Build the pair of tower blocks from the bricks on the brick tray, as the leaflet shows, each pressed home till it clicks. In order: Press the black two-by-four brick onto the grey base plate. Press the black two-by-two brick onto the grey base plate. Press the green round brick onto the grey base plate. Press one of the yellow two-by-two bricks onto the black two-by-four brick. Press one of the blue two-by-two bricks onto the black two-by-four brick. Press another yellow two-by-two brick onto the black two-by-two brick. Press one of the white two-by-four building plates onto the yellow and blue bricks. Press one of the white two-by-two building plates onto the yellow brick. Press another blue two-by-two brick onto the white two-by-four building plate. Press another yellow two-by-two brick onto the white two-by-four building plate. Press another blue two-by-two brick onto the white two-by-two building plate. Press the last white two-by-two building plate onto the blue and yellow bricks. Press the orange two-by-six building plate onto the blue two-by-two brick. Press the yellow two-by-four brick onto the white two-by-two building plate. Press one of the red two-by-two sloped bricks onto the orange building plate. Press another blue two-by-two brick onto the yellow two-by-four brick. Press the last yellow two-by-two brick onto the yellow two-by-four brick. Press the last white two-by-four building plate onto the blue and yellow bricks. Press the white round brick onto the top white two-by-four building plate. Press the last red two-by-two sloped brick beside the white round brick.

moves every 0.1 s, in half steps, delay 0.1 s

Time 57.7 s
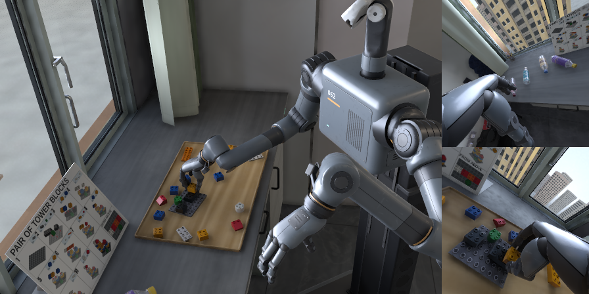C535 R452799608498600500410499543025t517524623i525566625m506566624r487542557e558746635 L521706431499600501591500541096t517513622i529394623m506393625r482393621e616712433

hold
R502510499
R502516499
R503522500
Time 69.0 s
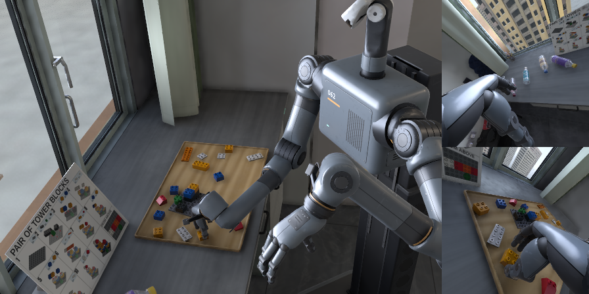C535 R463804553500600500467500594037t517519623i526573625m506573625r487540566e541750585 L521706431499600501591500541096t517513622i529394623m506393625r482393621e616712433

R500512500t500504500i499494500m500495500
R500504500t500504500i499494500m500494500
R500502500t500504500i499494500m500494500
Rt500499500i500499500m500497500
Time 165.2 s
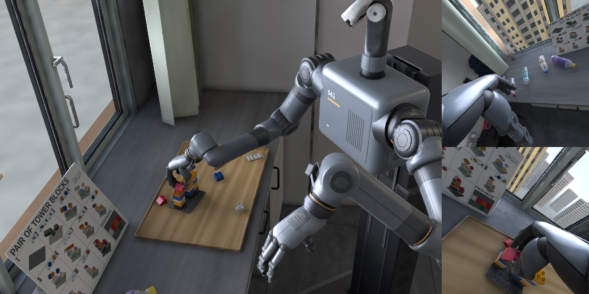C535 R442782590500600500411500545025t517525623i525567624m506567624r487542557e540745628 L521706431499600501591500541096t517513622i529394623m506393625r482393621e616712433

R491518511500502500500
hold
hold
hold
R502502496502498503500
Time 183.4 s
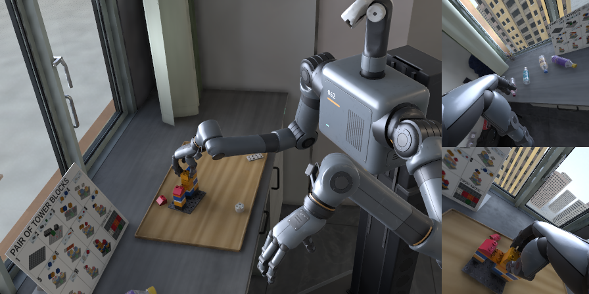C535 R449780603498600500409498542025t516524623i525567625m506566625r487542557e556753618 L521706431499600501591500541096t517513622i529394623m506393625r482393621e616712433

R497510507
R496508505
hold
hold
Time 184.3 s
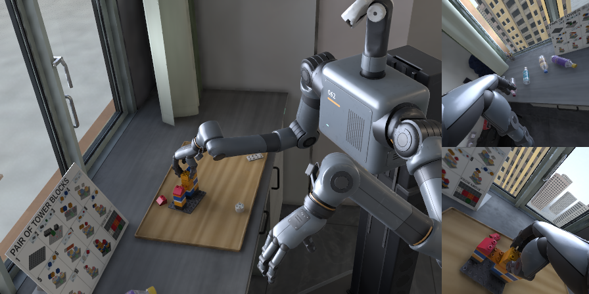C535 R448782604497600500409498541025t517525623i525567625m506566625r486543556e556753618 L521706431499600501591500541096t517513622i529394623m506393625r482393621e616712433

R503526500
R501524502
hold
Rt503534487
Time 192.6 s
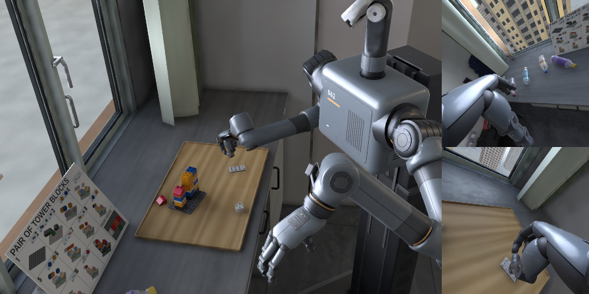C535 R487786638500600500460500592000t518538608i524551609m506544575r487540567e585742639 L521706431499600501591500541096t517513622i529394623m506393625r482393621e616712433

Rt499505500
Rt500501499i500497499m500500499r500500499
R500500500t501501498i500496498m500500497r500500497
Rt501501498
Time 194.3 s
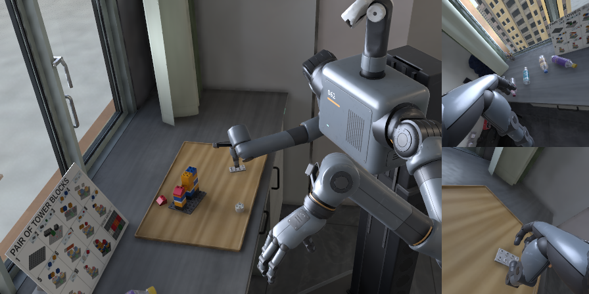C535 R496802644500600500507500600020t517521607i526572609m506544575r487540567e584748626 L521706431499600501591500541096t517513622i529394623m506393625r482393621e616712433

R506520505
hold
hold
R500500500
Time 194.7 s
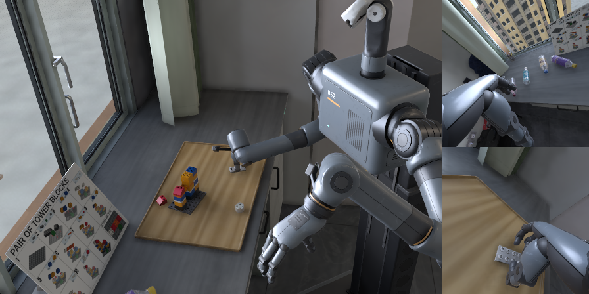C535 R497806645500600500512500599020t517521607i526572609m506544575r487540567e583748625 L521706431499600501591500541096t517513622i529394623m506393625r482393621e616712433

R500508500t500505500i499495500
R500516500
R500514500i499495500
R500508500i499495500
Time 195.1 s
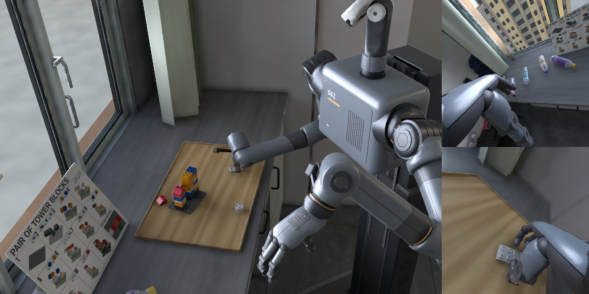C535 R497809645500600500512500599013t517526607i526567609m506544575r487540567e583748625 L521706431499600501591500541096t517513622i529394623m506393625r482393621e616712433

Ri499495500
R500502500t500501500i499495500
R500502500t500503500i499495500
R500504500t500504500i499495500
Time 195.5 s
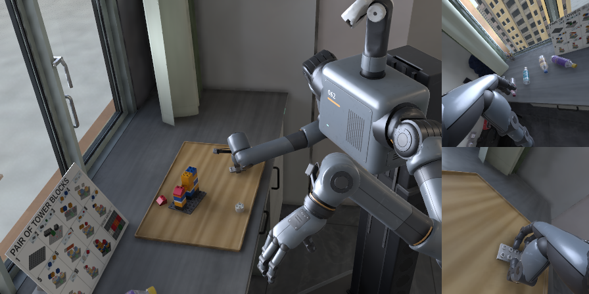C535 R497809645500600500512500599008t517528608i525561609m506544575r487540567e583749625 L521706431499600501591500541096t517513622i529394623m506393625r482393621e616712433

Rt500504500i499495500
Rt501501499i500498499
Rt501502498i500497497m500500497r500500497
hold
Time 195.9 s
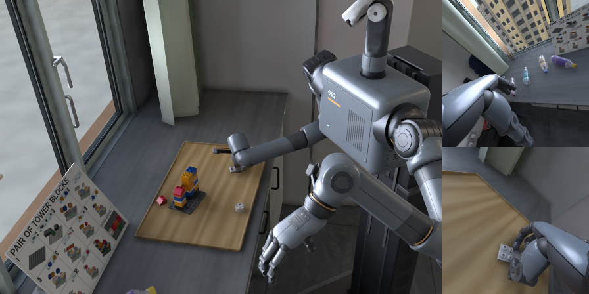C535 R497809645500600500512500599007t517528608i525560609m506544574r487541566e583749625 L521706431499600501591500541096t517513622i529394623m506393625r482393621e616712433

R500498500t501504499i500495498m500500497r500500497
R500492500m500500497r500500497
R499478498500498500500
R495466496500496500500m500500497r500500497
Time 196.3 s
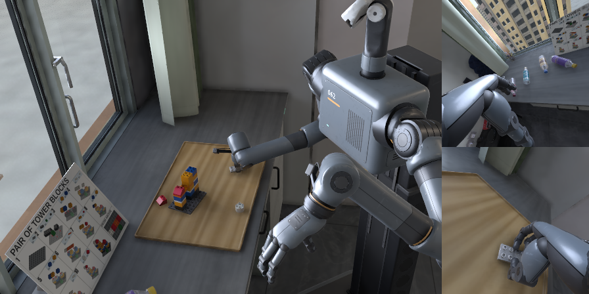C535 R497807645500600500512500599007t517528608i525560609m506544570r487541562e583748625 L521706431499600501591500541096t517513622i529394623m506393625r482393621e616712433

R484450487500490500500e495498513
R471438476500482500500e485498518
R457434464500474500500e475500517
R448434454500468500500e465500517
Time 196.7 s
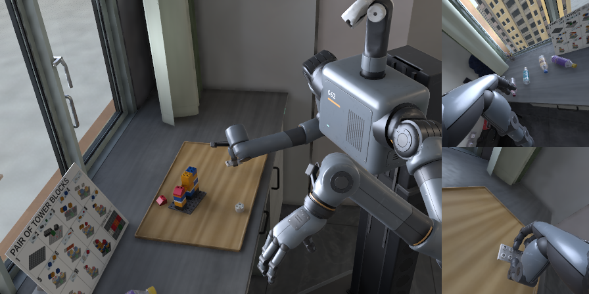C535 R491795640500600500499500600007t517528608i525560610m506544568r487541560e580748628 L521706431499600501591500541096t517513622i529394623m506393625r482393621e616712433

R443440450500464500500
R441446451500464500500
R443452450500464500500
R443454450500464500500
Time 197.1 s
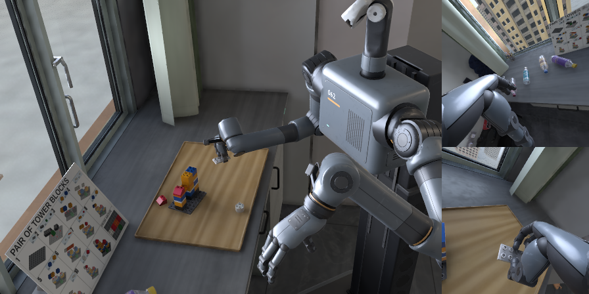C535 R479783629500600500473500596007t517528608i525560610m506544568r487541560e571748631 L521706431499600501591500541096t517513622i529394623m506393625r482393621e616712433

R441460451500464500500e448496512
R441464451500464500500e448494512
R440466449500464500500e447494508
R441470451500464503500e449494504
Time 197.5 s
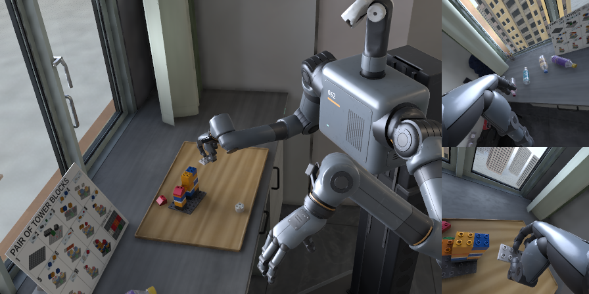C535 R466775619501600500448500586007t517528608i525560610m506544568r487541560e559747633 L521706431499600501591500541096t517513622i529394623m506393625r482393621e616712433

R444480452498464501500e452494502
R448488454500466500500e457494501
R456504462500472500500e467494499
R465520471498478501500e480496499
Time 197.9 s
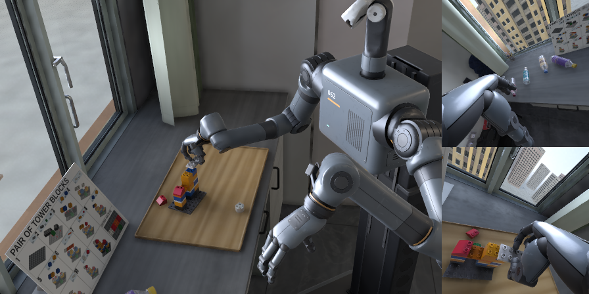C535 R455773609501600501429500571007t517528608i525560610m506544568r487541560e549746633 L521706431499600501591500541096t517513622i529394623m506393625r482393621e616712433

R478526489
R489526505500496503500
R497516510
R501506504500500500500
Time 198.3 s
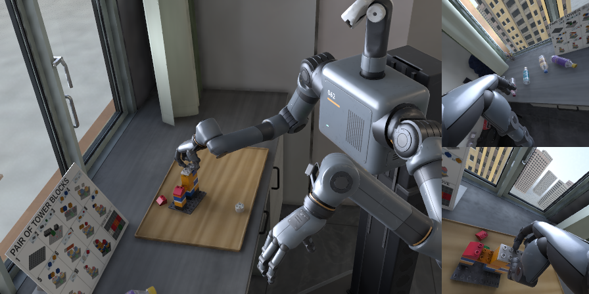C535 R451778608500600500425500566007t517528608i525560610m506544568r487541560e549746633 L521706431499600501591500541096t517513622i529394623m506393625r482393621e616712433

hold
R500500500
hold
R500502500499504498500
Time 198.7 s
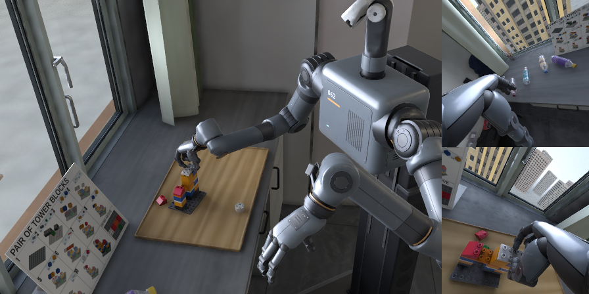C535 R451778608500600500425500567007t517528608i525560610m506544568r487541560e549746633 L521706431499600501591500541096t517513622i529394623m506393625r482393621e616712433

R499504498498508497500
R498506501
R496506505
R497508507
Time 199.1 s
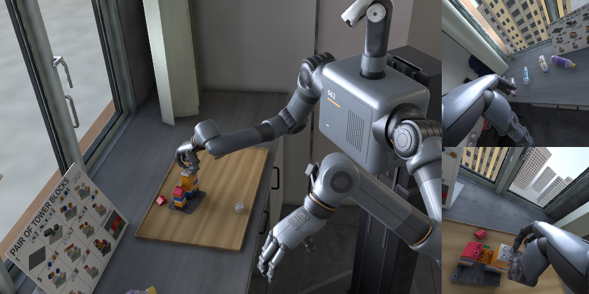C535 R451779609502600499428502569007t517528608i525560610m506544568r487541560e548746632 L521706431499600501591500541096t517513622i529394623m506393625r482393621e616712433

R497506507
R501504504
hold
hold
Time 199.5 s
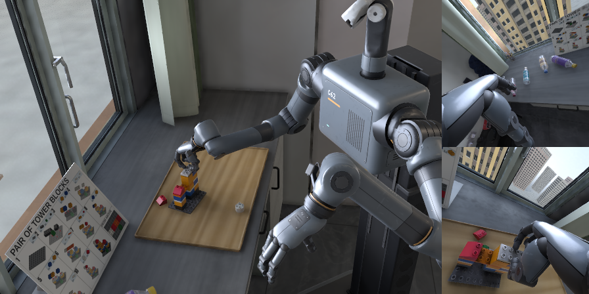C535 R451780610502600499428502569007t517528608i525560609m506544568r487541560e548746632 L521706431499600501591500541096t517513622i529394623m506393625r482393621e616712433

R500502500
hold
R500502497
R502504496
R502512496
R503522498
R503532500
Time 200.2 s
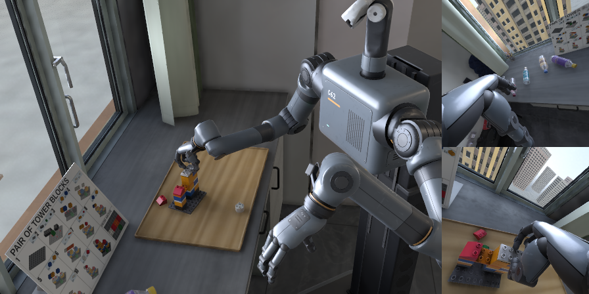C535 R451780609501600499428501569007t516528608i525560609m506544568r487541560e549746632 L521706431499600501591500541096t517513622i529394623m506393625r482393621e616712433

R504540502
R504536502
R502536503
hold
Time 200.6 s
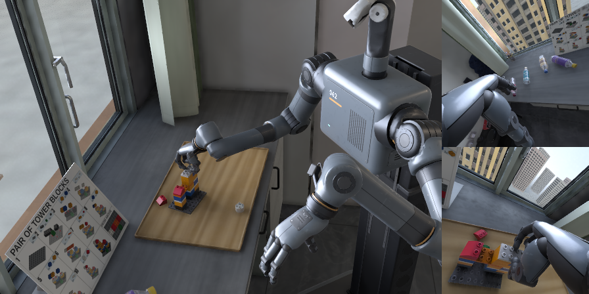C535 R451781609499600499428500569007t517529607i525561608m506544568r487541560e549746632 L522706430499600501591501541096t517513622i529394623m506393625r482393621e616712433

hold
R500518500t501501500i500497500
R500498497t500501500i500499500
R499476496t500499500i500501500e490496502
R500458497t500497500i500502499e486492505
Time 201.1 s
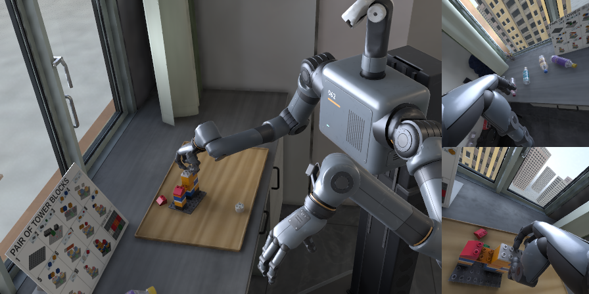C535 R451780609502600499428502569007t516529607i525561609m506544568r487541560e548747632 L520707431500600501591500541096t517513622i529394623m506393625r482393621e616712433

R502462499i500504500
Rt500492500i501509500m500500503r500500503
Rt501494501i501508501m500500505r500500505
Rt501496500m500500505r500500505
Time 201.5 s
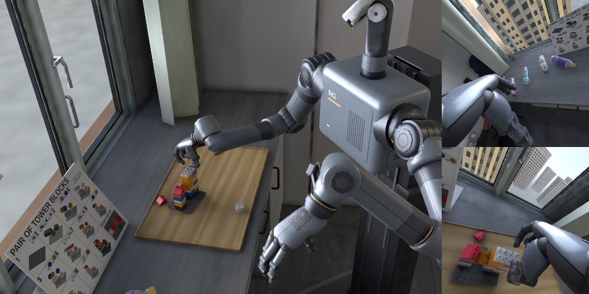C535 R451775609502600499428502569018t517522607i526569609m506544571r487540563e547746632 L521706430499600501591500541096t517513622i529394623m506393625r482393621e616712433

Rm500500504r500500504
Ri500501500
Rt500500501i500502502
Rt500495508i501509510m500501512
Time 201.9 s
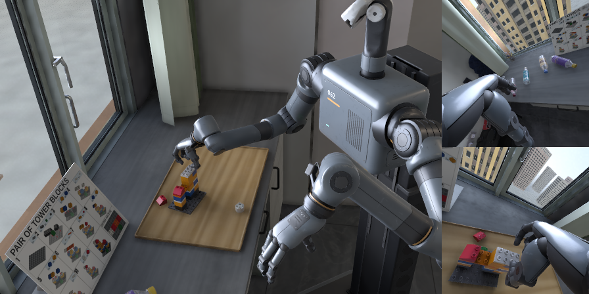C535 R451775609502600499428502569020t517521607i526572609m506544575r487540566e547746632 L521706431499600501591500541096t517513622i529394623m506393625r482393621e616712433

Rt499483515i502521515m500513533
Rt500472513i502527511m500544546
Rt500474506i502520504m500557535
Rm500542514
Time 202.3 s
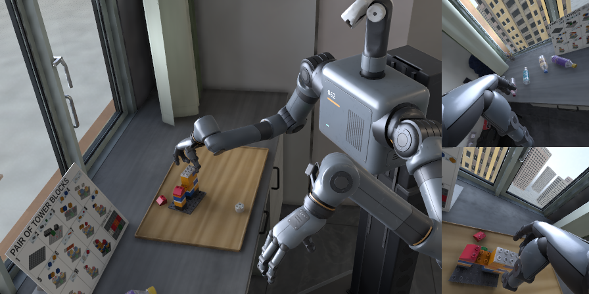C535 R451775609502600499428502569080t517494623i529600624m506582623r487540566e547746632 L521706431499600501591500541096t517513622i529394623m506393625r482393621e616712433

Ri500504500m500523501
Rt500497499i500504499m500511499
Rm500507500
hold
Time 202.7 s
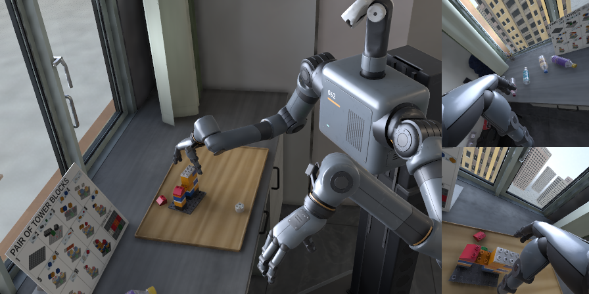C535 R451775609502600499428502569096t517488622i529606623m506606624r487540566e547746632 L521706431499600501591500541096t517513622i529394623m506393625r482393621e616712433

hold
hold
R513482494500504500500t500511502i499492502m500496500
R528468485500506500500t500516502i499486501m500490500
R552478473500512500500t500517501i499485501m500488500
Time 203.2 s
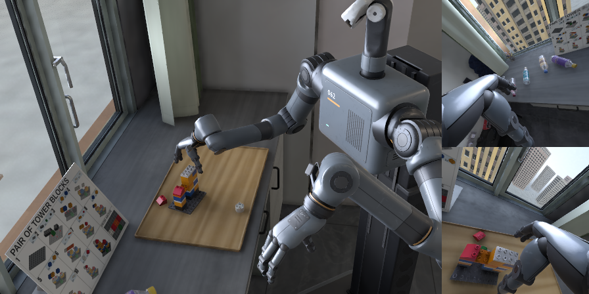C535 R454772607501600499429502571087t517496623i528598625m506603625r487540566e548746631 L521706431499600501591500541096t517513622i529394623m506393625r482393621e616712433

R574500460500518500500t500512500i499489500m500488500
R585518455500520500500t500512500i499489500m500488500
R589532452502520499500i499489500m500488500e552516480
R587542453502520499500i500496500m500488500e552512483
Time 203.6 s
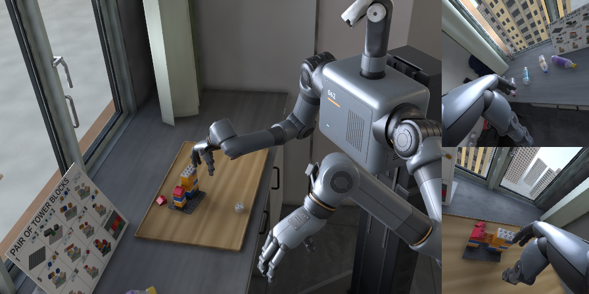C535 R471774598501600499440501580056t517512624i527582625m506587625r487540566e558750627 L521706431499600501591500541096t517513622i529394623m506393625r482393621e616712433

R583550454500520500500i500497500m500495500
R578556457500518500500t500499500i500499500m500501500
R574560460500516500500t500504500i500496500m500499500
R563562465500514500500t500501500i500499500m500497500
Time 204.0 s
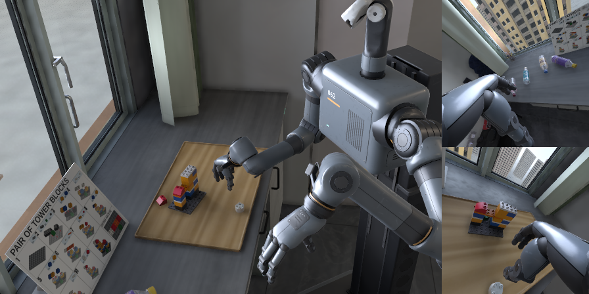C535 R488786589500600500451500587050t517514624i526579625m506582625r487540566e570752622 L521706431499600501591500541096t517513622i529394623m506393625r482393621e616712433

R551562471499512498500t500504500i500498500
R533556484500508497500t500499500i500501500e519500492
R519546492
R508526497500502500500
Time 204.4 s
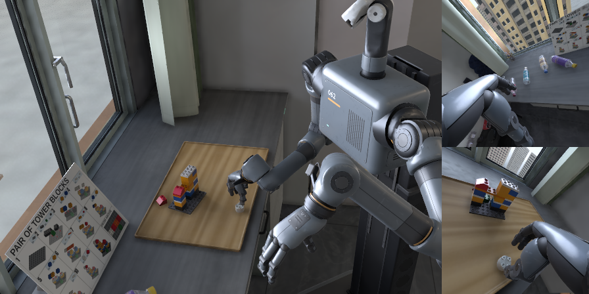C535 R496797585500600501457500590047t517515624i526579625m506579625r487540566e575752620 L521706431499600501591500541096t517513622i529394623m506393625r482393621e616712433

R502508499
hold
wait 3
R498500501
hold
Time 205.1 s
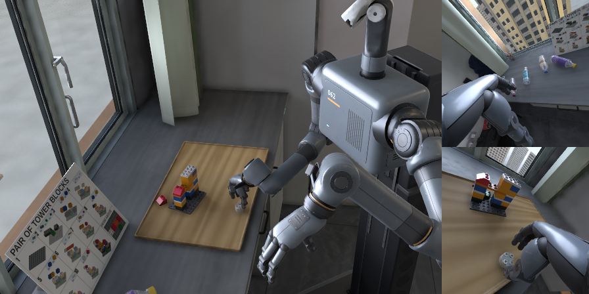C535 R496798584500600500457500590048t517515624i526579625m506579625r487540566e575752620 L521706431499600501591500541096t517513622i529394623m506393625r482393621e616712433

hold
hold
R498512501t500505500i499495500m500495500
R498524501
R498528501t500505500i499495500m500495500
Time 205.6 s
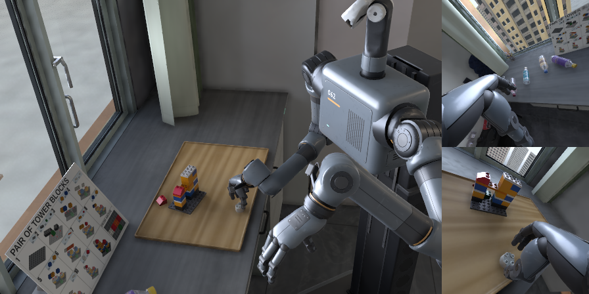C535 R496801585500600500457500590041t517518624i526575625m506575625r487540566e575752619 L521706431499600501591500541096t517513622i529394623m506393625r482393621e616712433

R498526501t500504500i499494500m500495500
R500520500t500504500i499494500m500495500
R500514500t500504500i499494500m500495500
Rt500505500i499494500m500495500
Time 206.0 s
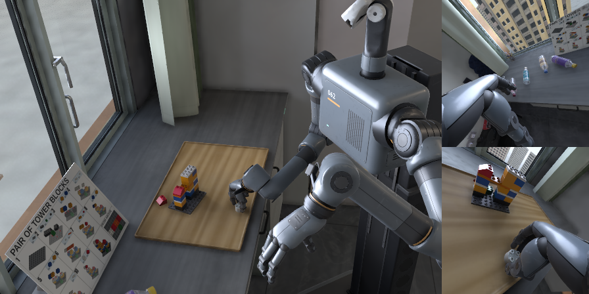C535 R496805585500600500457500590030t517522624i525568625m506569625r487540566e575752619 L521706431499600501591500541096t517513622i529394623m506393625r482393621e616712433

Rt500505500i499494500m500495500
Rt500500499i500498500m500498500
R500496500t501513497i499493498m500495498r500500499
R497476502t503527491i499487495m500489495r500500497
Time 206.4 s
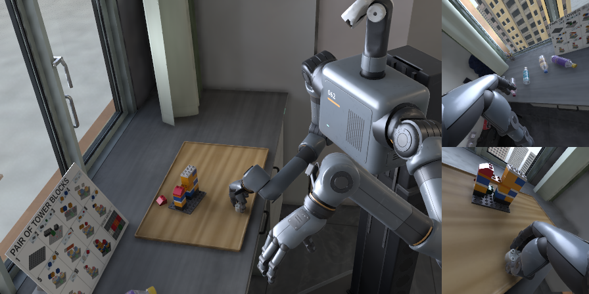C535 R496805585500600500457500590025t517524623i525565625m506566625r487540566e575752619 L521706431499600501591500541096t517513622i529394623m506393625r482393621e616712433

R489452508500496500500t504536487i499483494m500485493
R465434520500492500500t504534487i499483494r500500497e477498519
R444426532500488500500i499482494m500484493r500500497e460498523
R428426541500486500500r500500497e451496525
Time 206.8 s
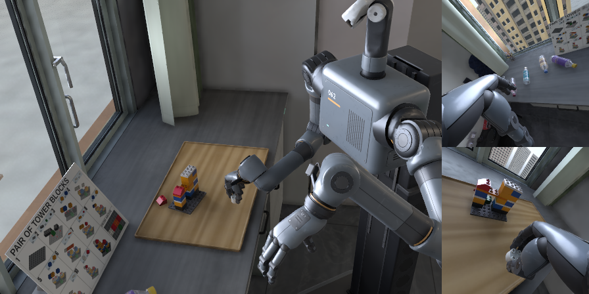C535 R489793589500600500453500588022t516526623i525565625m506566624r487540562e570752622 L521706431499600501591500541096t517513622i529394623m506393625r482393621e616712433

R423430544500484500500r500500497e447494525
R419432548500482500500
R419436548501482502500t505533487r500501497
R417440549501482502500
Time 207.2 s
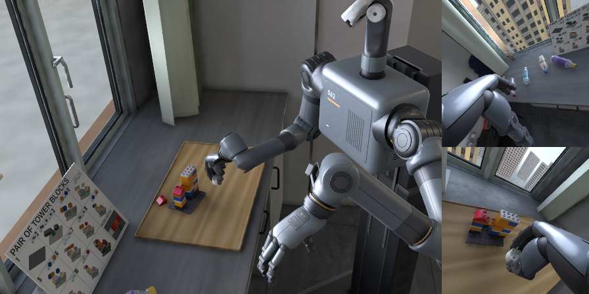C535 R472778598500600500442500582022t516526623i525565625m506566624r487541559e559750627 L521706431499600501591500541096t517513622i529394623m506393625r482393621e616712433

R416446547501482502500
R423462544501484502500r500501499
R434478539500488500500e459480522
R459502529500492500500e480486517
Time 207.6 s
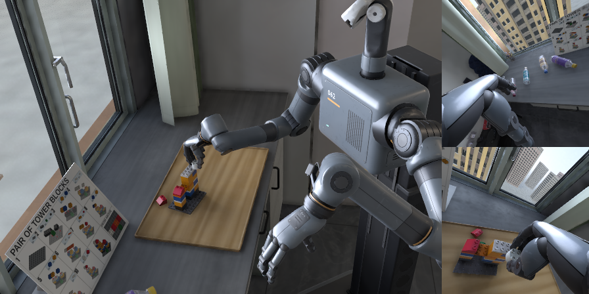C535 R455770608501600500433501574022t516526623i525565625m506566624r487542557e548746631 L521706431499600501591500541096t517513622i529394623m506393625r482393621e616712433

R481518521e500494510
R496518512
hold
R500500500
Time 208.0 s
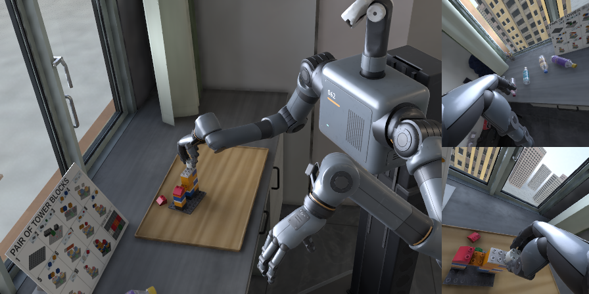C535 R453773611500600500432500573022t516526623i525565625m506566624r487542557e548746633 L521706431499600501591500541096t517513622i529394623m506393625r482393621e616712433

hold
hold
R498504497500504503500
R497506495500506503500
R499508498500506503500
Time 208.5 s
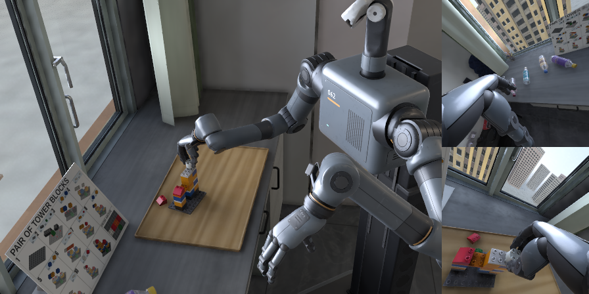C535 R452773610499600500433499575022t516526623i525565625m506566624r487542557e548746632 L521706431499600501591500541096t517513622i529394623m506393625r482393621e616712433

R498508504
R497508507
R499506508
R501504504
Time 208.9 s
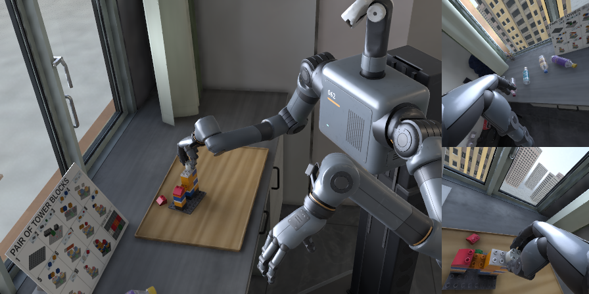C535 R452775611498600500434499576022t516526623i525565625m506566624r487542557e548746632 L521706431499600501591500541096t517513622i529394623m506393625r482393621e616712433

hold
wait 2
R500502497
R501502494
R502508496
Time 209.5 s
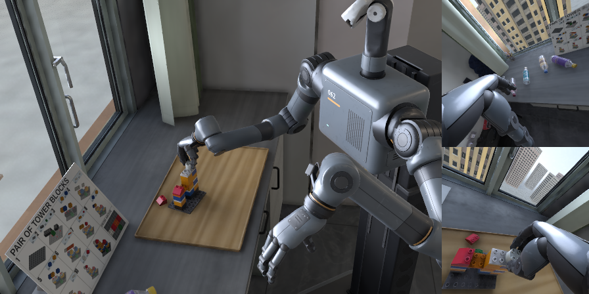C535 R452775611498600500434499576022t516526623i525565625m506566624r487542557e548746632 L521706431499600501591500541096t517513622i529394623m506393625r482393621e616712433

R503514498
R503520500t506533487i498481493r500501499
R503524500
R502522503
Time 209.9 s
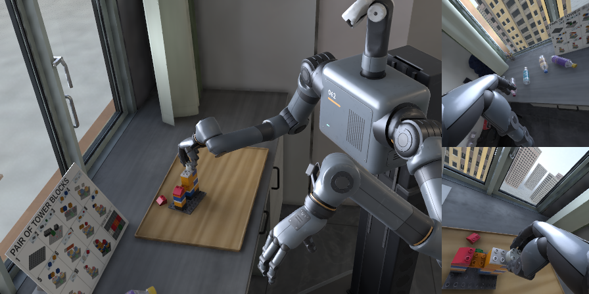C535 R452776611497600500434498576022t516526623i525565625m506566624r486543556e549746632 L521706430499600501591500541096t517513622i529394623m506393625r482393621e616712433

R501522502
hold
hold
R500514500t503518495i499491497m500492497
R500506497t500501500i500500501m500499500
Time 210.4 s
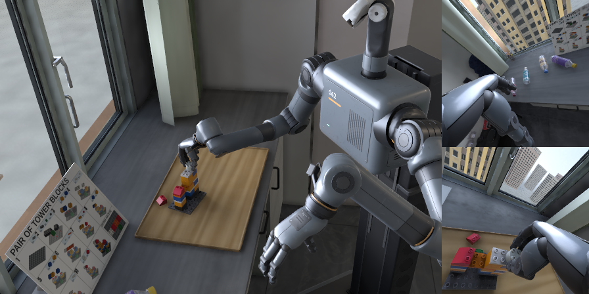C535 R452776611497600500434498575023t517526623i525565625m506566624r486543556e549746631 L521706430499600501591500541096t517513622i529394623m506393625r482393621e616712433

R499502498t500499500i500501500m500501500
R499500498t500499500i500501500m500501500
Rt500499500i500502500m500501500
R500494497t500498500i500502500m500502500
